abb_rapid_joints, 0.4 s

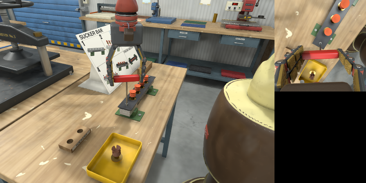R joints -7 1 32 101 1 45 73, 520 60 178, 1 1 -100, -92 -40 -1, 88. Torso joints 256. Camera 368 554 445, 19 -83 -53, -97 -24 2
MoveAbsJ [-6.6,1.3,31.8,101.0,0.5,45.3,72.8], vmax, fine, tool0;
g_MoveTo 88.4;
Set_torso [256.1];

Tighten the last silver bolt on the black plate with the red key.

MoveAbsJ [-6.8,1.3,32.1,101.1,-0.2,44.7,131.0], vmax, fine, tool0;
g_MoveTo 76.3;
